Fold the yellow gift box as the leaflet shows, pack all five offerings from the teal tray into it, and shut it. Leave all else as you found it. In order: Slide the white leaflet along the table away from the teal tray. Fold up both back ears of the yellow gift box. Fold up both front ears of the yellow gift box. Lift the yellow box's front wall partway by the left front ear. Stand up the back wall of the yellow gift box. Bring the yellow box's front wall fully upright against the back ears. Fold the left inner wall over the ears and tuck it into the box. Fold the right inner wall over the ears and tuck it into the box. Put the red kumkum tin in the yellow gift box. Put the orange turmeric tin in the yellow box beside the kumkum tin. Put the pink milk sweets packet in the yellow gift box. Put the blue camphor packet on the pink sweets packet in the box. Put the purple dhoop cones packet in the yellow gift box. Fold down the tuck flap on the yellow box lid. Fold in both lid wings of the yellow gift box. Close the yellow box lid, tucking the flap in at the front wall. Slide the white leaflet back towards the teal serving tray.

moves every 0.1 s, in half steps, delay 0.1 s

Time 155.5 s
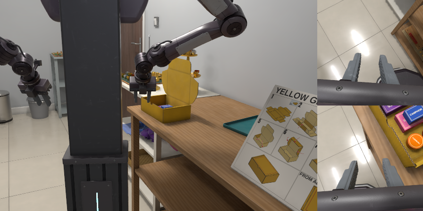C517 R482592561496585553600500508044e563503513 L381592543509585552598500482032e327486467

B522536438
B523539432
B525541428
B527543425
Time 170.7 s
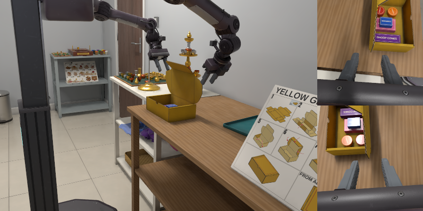C517 R554571567472581551586498551040e511478500 L508572649532577444412502452040e419493666

hold
hold
hold
L497498498
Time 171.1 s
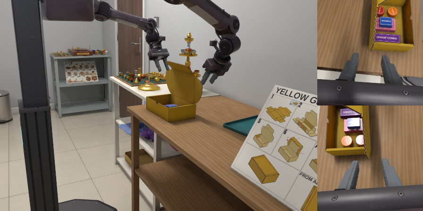C517 R554571567472581551586498551040e511478500 L508572649532577444412502452040e418493666

R492508505500500500480 L501506491500500500480
R485524512501502498500 L508522479501498498500
R481536519501504498500 L511534471
R480540521 L510536469
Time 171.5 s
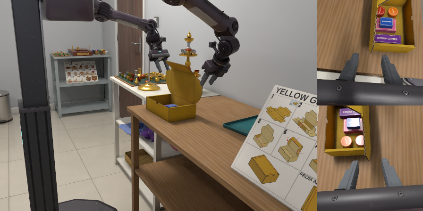C517 R553573569472581552586498550040e511479500 L509574647532577444412502452040e419495665

R483538524 L513534471
R483538524 L513536471
R487528518 L509528477
R490512508
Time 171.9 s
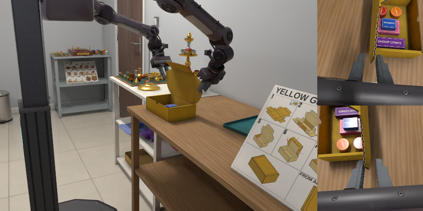C517 R550583574473581552587498549020e509485505 L513583641533576445413502452020e423498660

hold
R495496497 L495496497
R497496498500500500480 L497498498500500500480
hold
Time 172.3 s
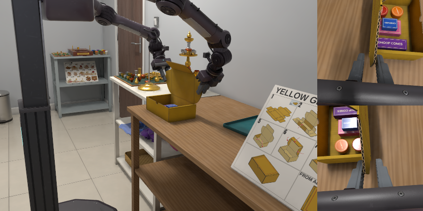C517 R549584575473581552587497549020e509486506 L513584640533577445413502452020e424499659

hold
hold
hold
R495496497 L495496497
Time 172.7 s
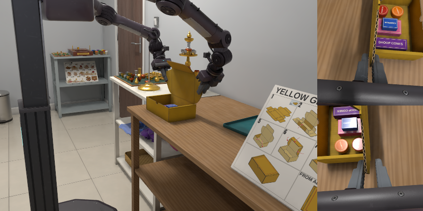C517 R549584576473581552587498549011e509486507 L513584640533577445412502452003e425499658

hold
hold
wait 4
R495496497 L495496497
L493494496
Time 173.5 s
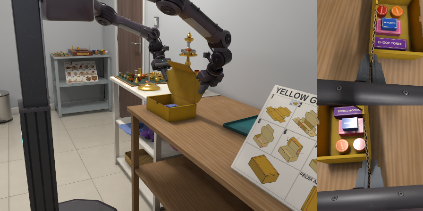C517 R549584575473581552587498549002e509486507 L513584640533577445413502452002e424499659

R495498497
hold
hold
R489500495500516500500e499502467 L491498495500486500500
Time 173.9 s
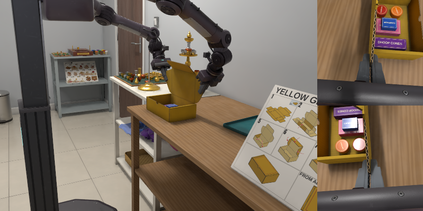C517 R549584575473581552587498549002e509486506 L513584640533577445413502452002e424499659

R484500492500530500500 L486498492498470499500
R479498492503536499500 L484498488499464497500
R481498493502536501500 L487496487498464499500
R483498497502536501500 L489496488498464499500e449518506
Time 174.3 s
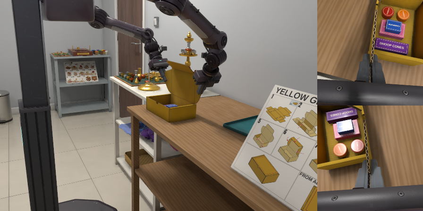C517 R547584574483581556594497533002e507487493 L511584638542577452423503437002e411504663

R487498499502536501500 L492498490497464498500e451516503
R486500500502536501500 L493500489497464498500e457518497
R484500499502536501500 L491498488498464499500
R483498501503536499500 L491498488498464499500
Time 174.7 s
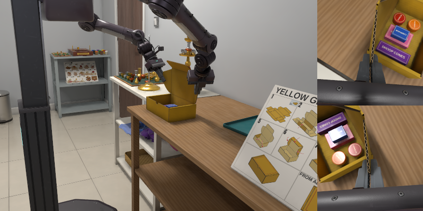C517 R544584574499581559600498506002e503490481 L509584636554576465443503418002e399508664

R483498501503534499500 L492498486498464499500
R485498502502534501500 L492498486498464499500
R485498502502534501500 L492500486498466499500
R485500505502536501500 L497500486498466499500
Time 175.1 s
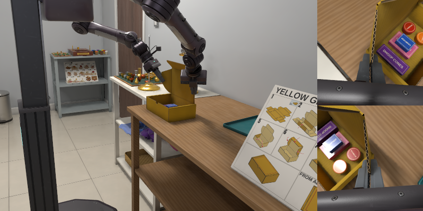C517 R541584574515580558598498478002e499492475 L508584634562576481468502405002e392512662

R485500505502536501500 L497500486498466499500
R485498505503534499500 L498498485498466499500
R487498506503534499500e496512507 L498498485498464499500
R486500508502534501500 L498500485498464499500
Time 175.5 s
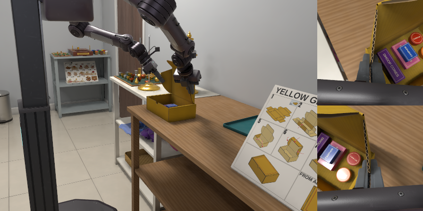C517 R538584575530580552588498452002e496495472 L507584631566575497494502400002e389516658

R488500509502534501500 L500500486498466499500
R488500509503534499500 L501500487498466499500
R488498509501534498500 L501498487498466499500
R489498510500534500500 L501498487498466499500
